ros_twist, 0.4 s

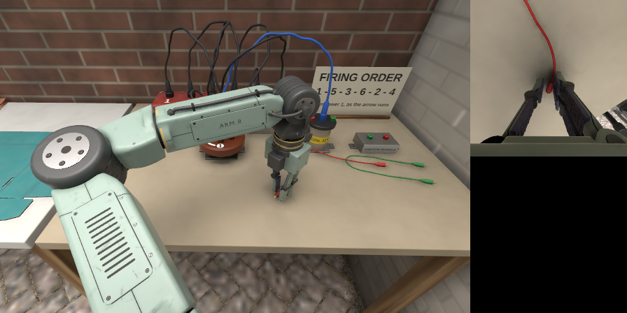R 640 -89 872, 2 -3 -100, -68 -73 1, 18. Base. Camera 241 5 1308, 76 4 -64, 6 -100 0

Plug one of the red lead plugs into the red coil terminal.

twist: {linear: {x: -0.002, y: -0.004, z: 0.007}, angular: {x: -0.41, y: -0.40, z: -0.29}}
gripper: {position: 0.018}
cmd_vel: {linear: {x: 0.000, y: 0.000}, angular: {z: 0.000}}
